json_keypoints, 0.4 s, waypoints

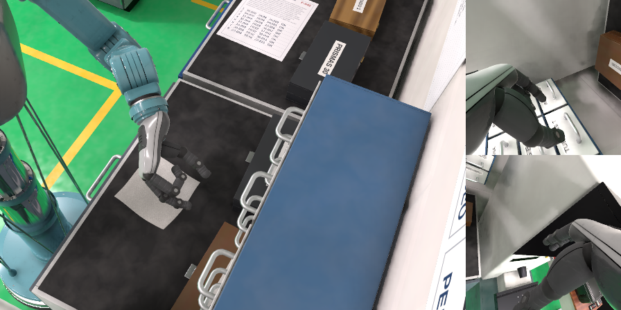R 343 49 521, 0 0 -100, 100 0 0, 96, tips 15 -12 123, 21 106 124, 4 106 125. L 471 438 302, 63 62 -47, -70 71 0, 34, tips 15 -13 125, 15 -80 125, 7 -44 74. Camera 836 341 1035, -47 21 -86, 34 94 5
{"right": {"points": [343.4, 48.7, 641.2, 285.4, 48.6, 521.2, 401.4, 48.7, 521.2], "thumb": [15.0, -12.0, 123.1], "index": [21.2, 105.6, 124.3], "middle": [4.0, 106.3, 125.3]}, "left": {"points": [395.9, 363.7, 357.9, 452.5, 457.4, 301.9, 490.4, 419.1, 302.0], "thumb": [15.0, -12.9, 124.6], "index": [15.3, -80.0, 125.2], "middle": [6.5, -43.6, 74.1]}}

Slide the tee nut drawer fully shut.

{"done": true}
